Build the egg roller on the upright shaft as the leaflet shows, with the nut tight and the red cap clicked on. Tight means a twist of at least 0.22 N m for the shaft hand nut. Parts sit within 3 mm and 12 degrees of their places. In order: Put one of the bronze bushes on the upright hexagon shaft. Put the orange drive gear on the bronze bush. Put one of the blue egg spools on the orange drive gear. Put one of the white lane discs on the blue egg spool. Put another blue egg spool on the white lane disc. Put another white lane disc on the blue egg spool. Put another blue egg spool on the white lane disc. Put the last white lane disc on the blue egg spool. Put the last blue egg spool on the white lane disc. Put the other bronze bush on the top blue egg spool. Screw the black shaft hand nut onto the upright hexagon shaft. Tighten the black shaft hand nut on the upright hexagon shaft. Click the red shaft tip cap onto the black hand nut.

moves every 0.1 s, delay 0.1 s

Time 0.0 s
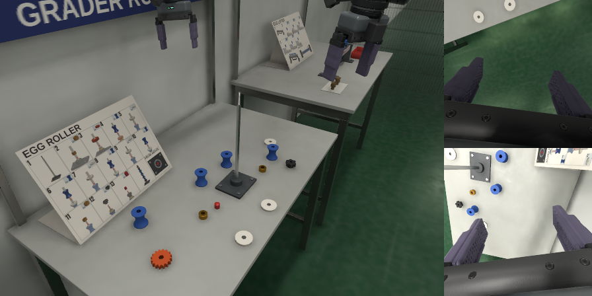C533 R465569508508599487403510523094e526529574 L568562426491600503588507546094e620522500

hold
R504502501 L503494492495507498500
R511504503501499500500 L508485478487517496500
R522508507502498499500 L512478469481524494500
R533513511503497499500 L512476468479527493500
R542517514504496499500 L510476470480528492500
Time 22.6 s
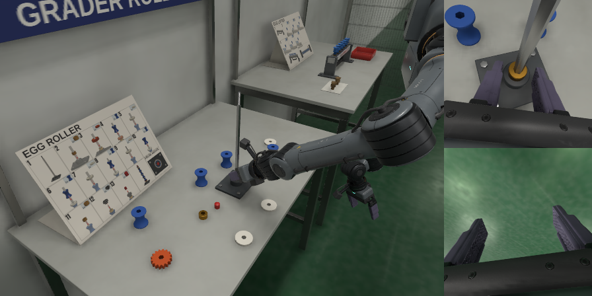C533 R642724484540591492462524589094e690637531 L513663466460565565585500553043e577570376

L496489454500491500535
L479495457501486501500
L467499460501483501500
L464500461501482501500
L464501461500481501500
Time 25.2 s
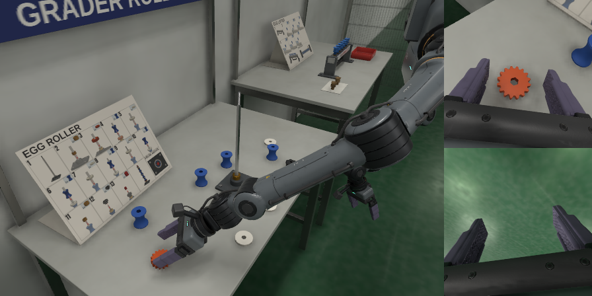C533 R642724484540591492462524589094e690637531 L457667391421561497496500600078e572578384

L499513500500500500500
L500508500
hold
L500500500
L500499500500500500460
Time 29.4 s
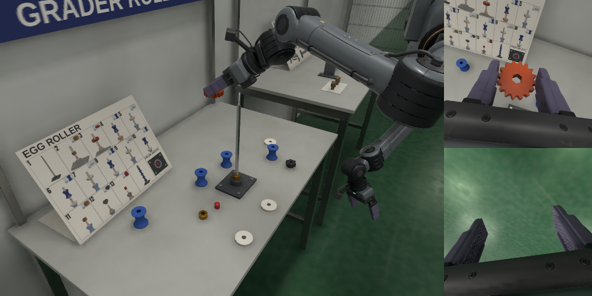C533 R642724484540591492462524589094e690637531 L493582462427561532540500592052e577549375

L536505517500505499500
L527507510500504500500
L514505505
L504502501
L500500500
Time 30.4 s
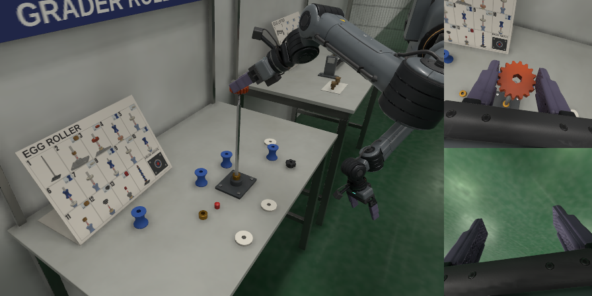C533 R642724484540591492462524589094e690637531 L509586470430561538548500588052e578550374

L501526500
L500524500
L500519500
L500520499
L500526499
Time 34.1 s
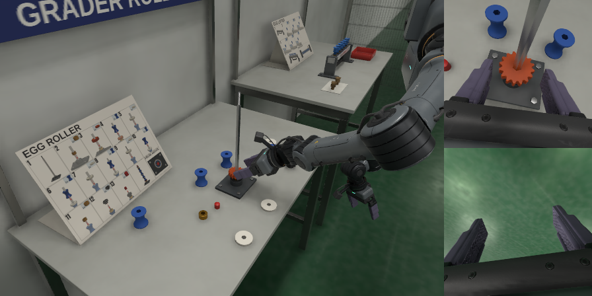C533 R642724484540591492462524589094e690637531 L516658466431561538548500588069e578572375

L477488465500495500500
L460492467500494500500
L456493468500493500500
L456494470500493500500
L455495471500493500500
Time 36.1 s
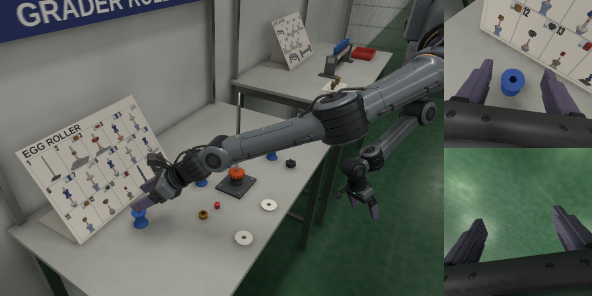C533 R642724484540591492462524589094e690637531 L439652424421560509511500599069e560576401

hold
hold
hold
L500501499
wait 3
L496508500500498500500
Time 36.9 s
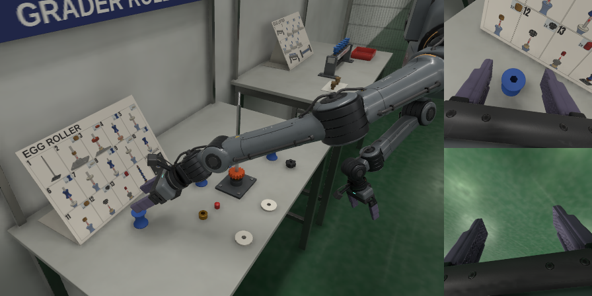C533 R642724484540591492462524589094e690637531 L439652424421560509511500599069e560576401

L492517500500497500500
L492521502500497500500
L494519501
L496516500500498500500
L498514499500499500500
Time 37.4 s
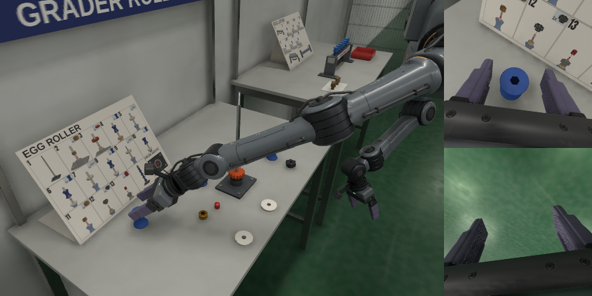C533 R642724484540591493462524589094e690637531 L436661424420560505507500600069e558583412

L500508500
hold
hold
L499499499500500500460
L499499500500500500460
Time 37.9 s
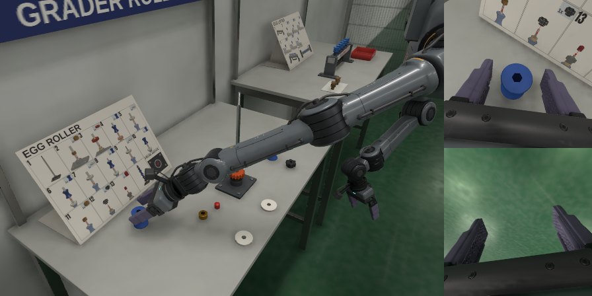C533 R642724484540591492462524589094e690637531 L435664423420560505506500600069e558586416

L500500501500500500460
hold
L500500499500500500460
L500500499500500500460
L500500500500500500490
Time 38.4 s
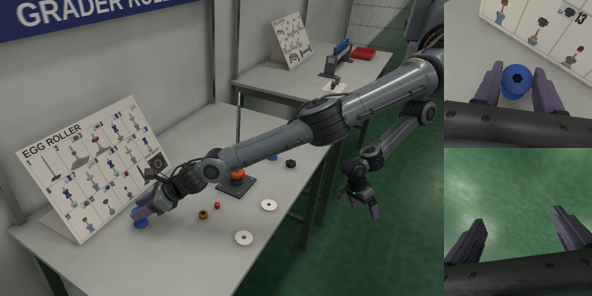C533 R642724484540591492462524589094e690637531 L435664423420560505506500600043e558586417

L500500501500500500490
L500500500500500500490
hold
L500500500
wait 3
L500486500
L501471501
L503459502500502500500
L507454507500505500500
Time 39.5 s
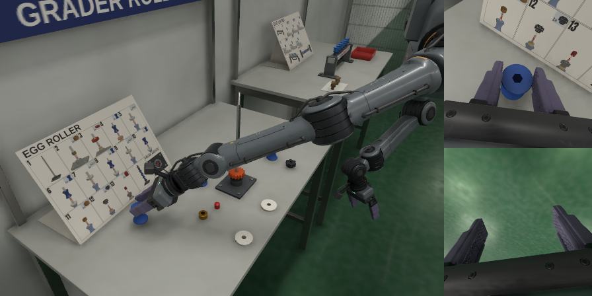C533 R642724484540591492462524589094e690637531 L436658424420560505506500600043e558581410

L516457516500509500500
L525463525500514500500
L530466529501516500500
L530466529501516499500e515478473
L529465529500517500500e513479478
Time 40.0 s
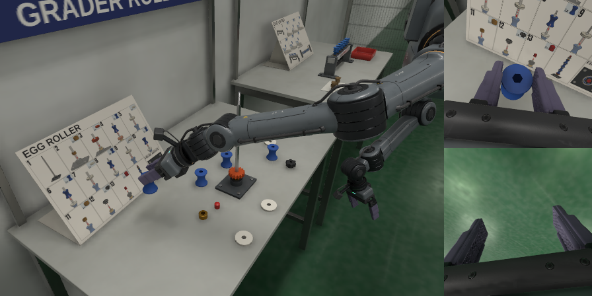C533 R642724484540591492462524589094e690637531 L446636434422560520525500597043e564566390

L529466530500517500500
L529468528500516499500
L528470526500515499500
L521477520500512500500
L513485513500508500500
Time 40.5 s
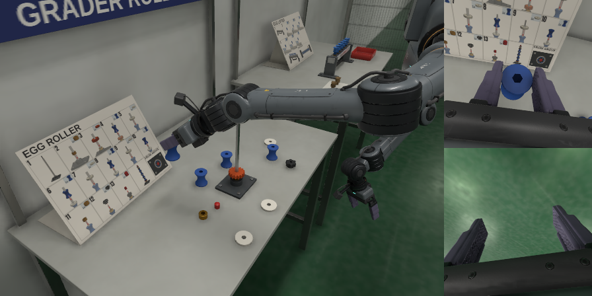C533 R642724484540591492462524589094e690636531 L462617449432560541552500586043e571558380

L506493507
hold
L500500501
hold
L500499500
R500495500e500496500 L500495500e500495500
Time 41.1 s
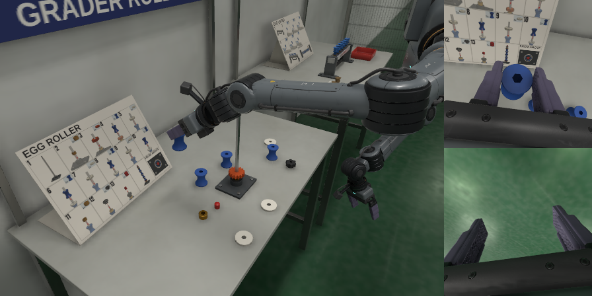C533 R642724484540591492462524589094e690636531 L465613452435560546558500582043e572557379

R500487500e500488500 L500488500e500487500
R500480500e500481500 L499480500e500481500
R500476500e501479501 L499475500e500478500
R500475500e501479501 L500475500e500478499
R500478500e500480501 L500477500e501479499
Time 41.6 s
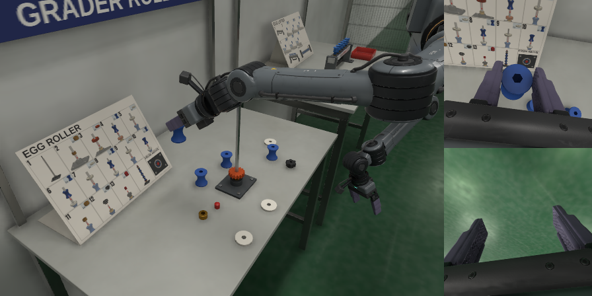C533 R642715484540591492462524589094e691629532 L465605452435560546558500582043e572549379

R500480499e500480500 L500479500e500479500
R500481500e499480500 L500481500e500480500
R499486500e498479498 L500486500e500482500
R500494500e497487498 L500494500e500489500
R500499500
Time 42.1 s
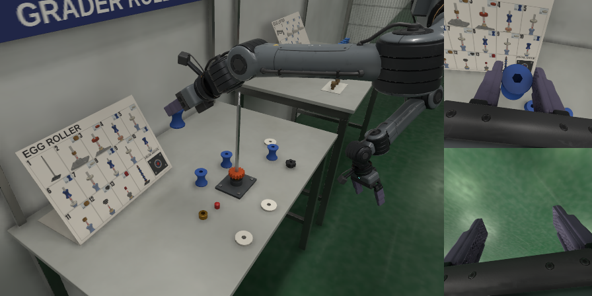C533 R642705484540591492462524589094e690618531 L465594452435560546558500582043e572538379

hold
hold
hold
B499500500
B490502500
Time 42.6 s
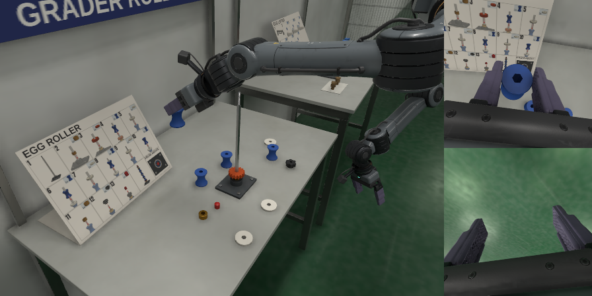C533 R642704484540591492462524589094e690617531 L465594452435560546558500582043e572537379

B476504500
B465506500
B463507500
B472506500
hold
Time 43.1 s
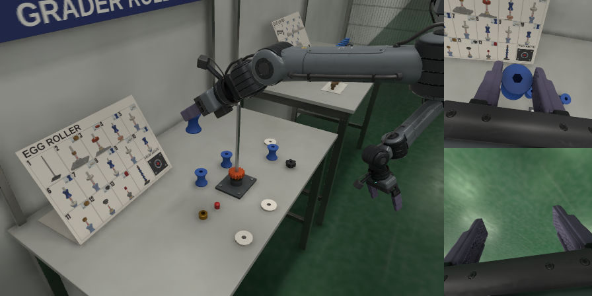C533 R656704475540591492462524589094e701617524 L479595444435561546558500582043e583537372

hold
hold
hold
hold
hold
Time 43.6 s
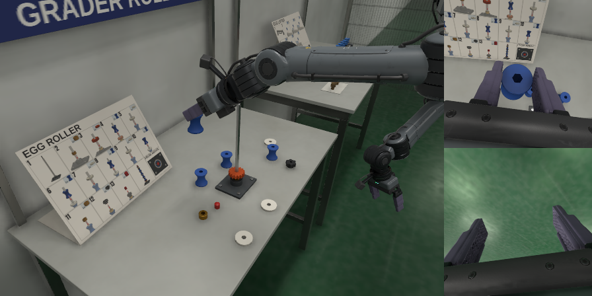C533 R656704475540591492462524589094e704617523 L479594444435560546558500582043e585537370

hold
hold
hold
hold
L508490507500505500500
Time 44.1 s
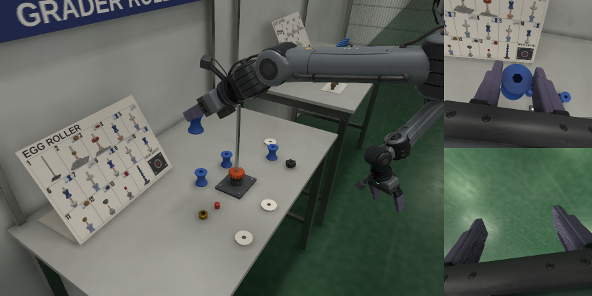C533 R656704475540591492462524589094e704617523 L479594444435560546558500582043e586537370

L517479515500510500500
L523470521500514500500
L527467524500517500500
L531469527500518500500
L533475529500518499500
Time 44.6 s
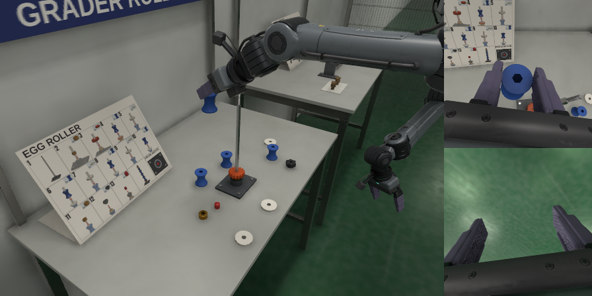C533 R655704475540591492462524589094e704617523 L490581454447560560575501566043e588534368

L536484531500518499500
L537491532501517500500
L532497527501514500500
L524500520500510500500
L512500511500506500500
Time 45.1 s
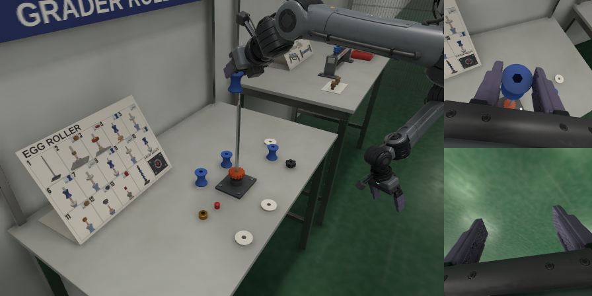C533 R656704475540591492462524589094e704617523 L508574469467560573591500541043e588532368

hold
L500500500
hold
L500502500
L500511500
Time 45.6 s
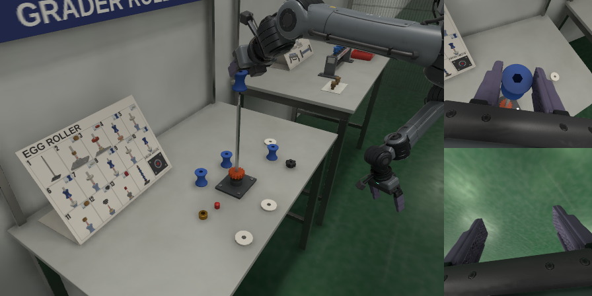C533 R655704475540591492462524589094e704617523 L510575471469560574592500538043e588533368

L500522500
L500527500e500503500
L500526500500499499500
L500521500
L500520500500500500500
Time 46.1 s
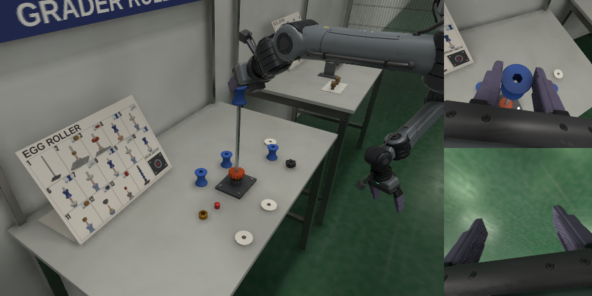C533 R656704475540591492462524589094e704618523 L510587471469560574592500539043e587534369

L500527500
L501538500
L501547500
L501552500
L501554500
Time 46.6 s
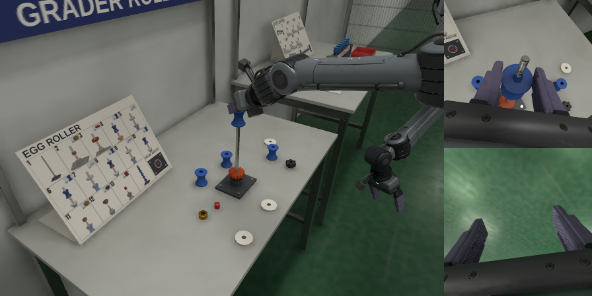C533 R655704475540591492462524589094e704618523 L510606471469560574592500539043e586540370

L501554500
L501554501
L501553500e491519516
L501551500
L501545501
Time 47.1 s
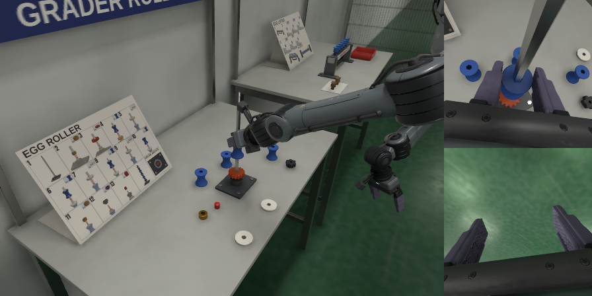C533 R655704475540591492462524589094e704617523 L510636471469560574592500538043e581551377

L501535500
L501522501
L501510500
hold
hold
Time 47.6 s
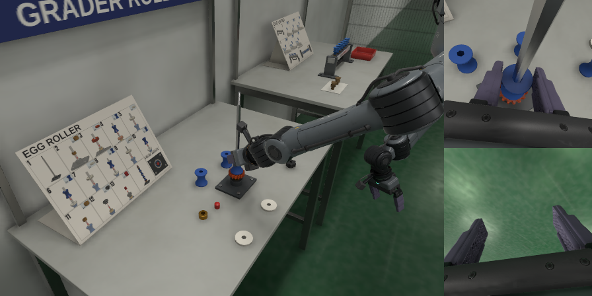C533 R655704475540591492462524589094e704617523 L510649471469560574592500539043e579559383

L501501501500500500516
hold
hold
hold
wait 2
L502496493
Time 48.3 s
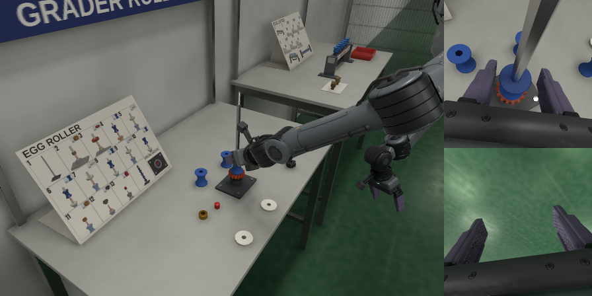C533 R656704475540591492462524589094e704617523 L511649471469560574592500539059e579559383

L507492482
L513491470500498499500
L518492464500494499500
L520497467499490499517
L519504476499486499500
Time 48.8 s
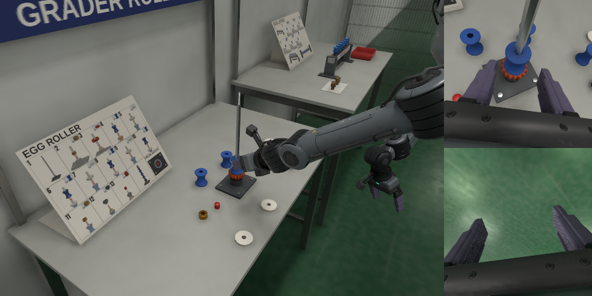C533 R655704475540591492462524589094e704617523 L517646458465561571590499545059e586554373

L516510485500484499500
L515512489499483500500
L514513490499483500500
L514513491499483499500
L514513490499483499500
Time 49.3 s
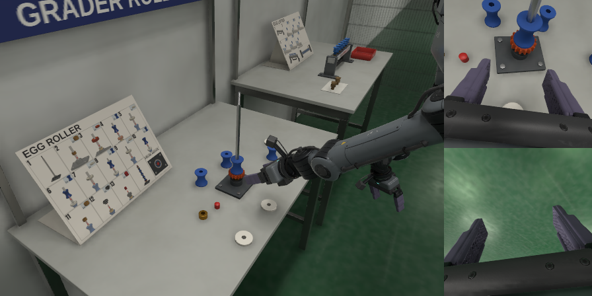C533 R655704475540591492462524589094e704617523 L526651450446562556572499570076e594554366

L515513490499483499500
L515513490499482499500
L515513490499482499500
L515513491499484499500e498510506
L514511491499486500500e497508506
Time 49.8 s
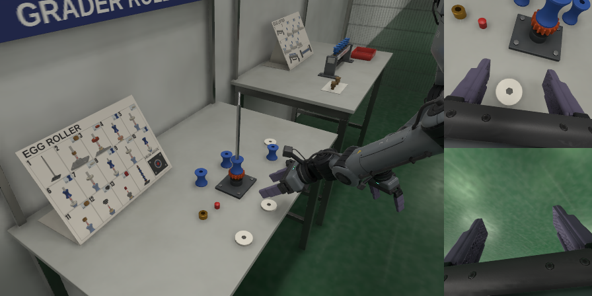C533 R656704475540591492462524589094e704617523 L534659444432565534545499590076e595559366

L509507493499490500500e498508505
L504504497500495500500
hold
hold
hold
hold
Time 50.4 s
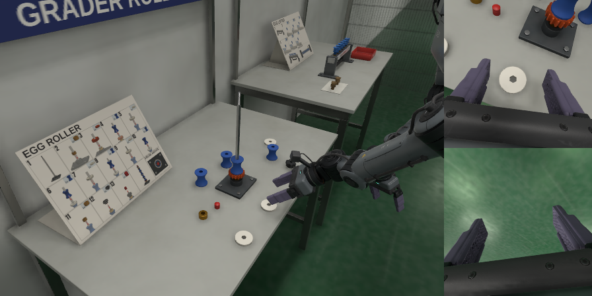C533 R655704475540591492462524589094e704617523 L538661442428565525533500594076e595562368

hold
L499499501
hold
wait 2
L496509500
L492518501
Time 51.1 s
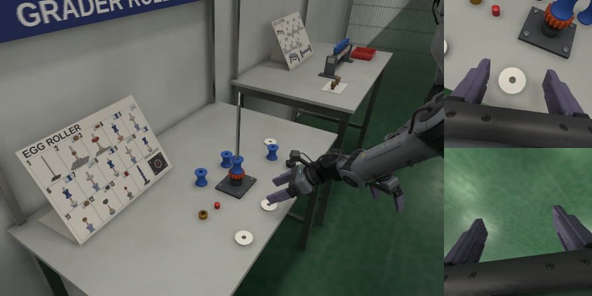C533 R655704475540591492462524589094e704617523 L537661442428565525533500594076e594562368

L491521502
L493520502
L497517500
L499514499
L500508500
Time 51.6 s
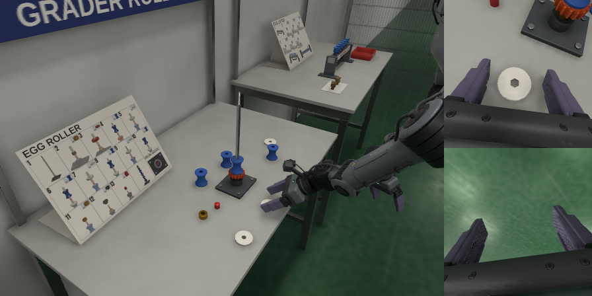C533 R655704475540591492462524589094e704617523 L534671443428565526533500594076e592569373

hold
hold
L500500499500500499460
L500500500500500499460
L500499500500500500460
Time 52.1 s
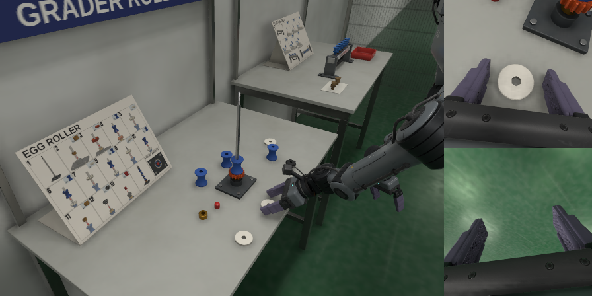C533 R655704475540591492462524589094e704617523 L534673443429565525533500594076e592570374

hold
L500500500500500500460
L500501500500500500490
L500501500500500500490
L500501500500500500490
L500501500500500500490
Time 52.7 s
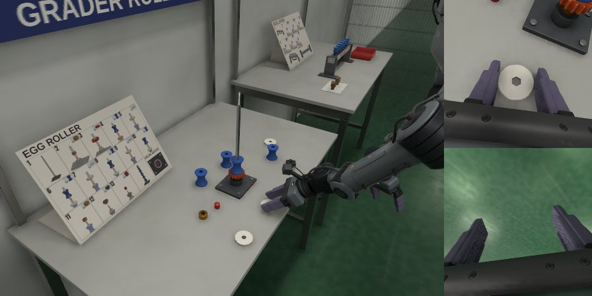C533 R655704475540591492462524589094e704617523 L534673443429565525533500594050e592570374

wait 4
L500485500
L499469501
L496457503500502500500
L494451508500504500500
L493448511500505500500
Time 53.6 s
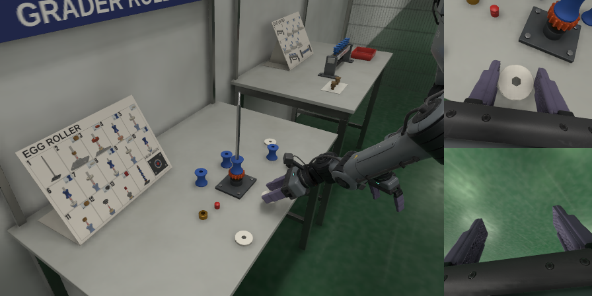C533 R655704475540591492462524589094e704617523 L533661444429565526534500594050e593563369

L492448512500505500500
L492449512500505500500
L492449513500505500500
L492449513500506500500
L492449512500506499500
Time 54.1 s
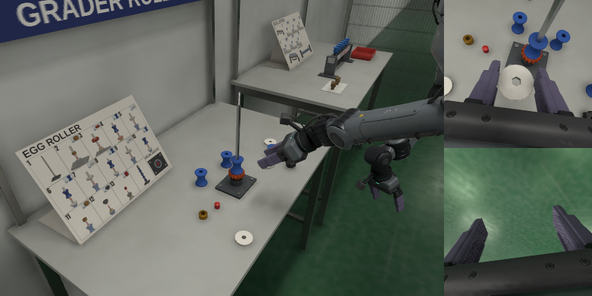C533 R655704475540591492462524589094e704617523 L529633450431565533543500590050e598549361

L492449512500505499500
L492449512500505500500e498484500
L492449513500505500500
L491449514500506500500
L489451515500506500500
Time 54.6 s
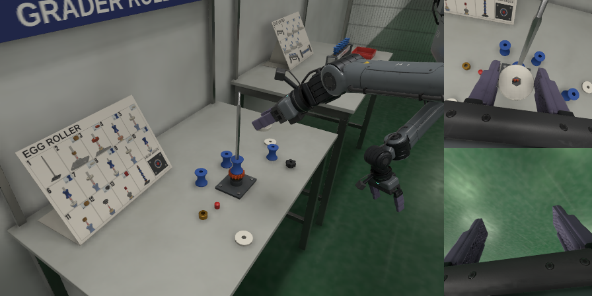C533 R655704475540591492462524589094e704617523 L525604457435565540552500585050e598541360

L485453516500506500500
L478463520500506500500
L473476523500506499500
L474492521500505500500
L478504515500503501500
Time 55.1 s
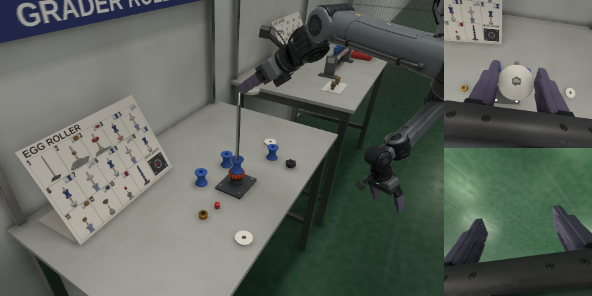C533 R655704475540591492462524589094e704617523 L515582467441566547562500579050e589537367

L488507508
hold
L500500500500500500500
hold
L500501500
L500509500
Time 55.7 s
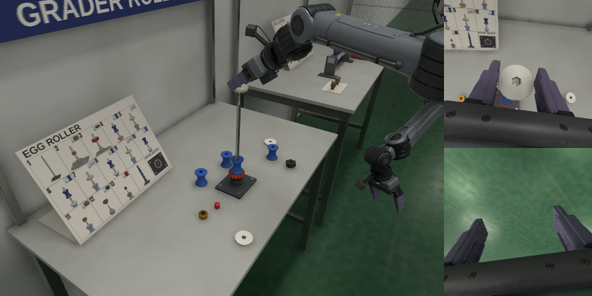C533 R655704475540591492462524589094e704617523 L509584471442565549564500577050e585538371

L501518499
L501524499e502505497
L501526500e501505498
L500523500e500505500
L500520500
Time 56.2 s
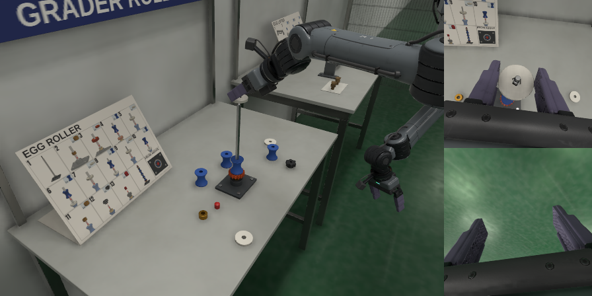C533 R655704475540591492462524589094e704617522 L509594471442565549564500577050e585540371

L500525500
L500535500
L500544500
L501551500
L501554500
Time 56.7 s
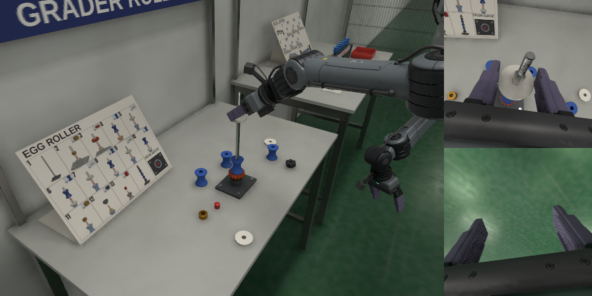C533 R656704475540591492462524589094e704617523 L509611471442566548564500577050e585546372

L501554500
L501551501e496520512
L501546500e495517513
L501534500
L501522500
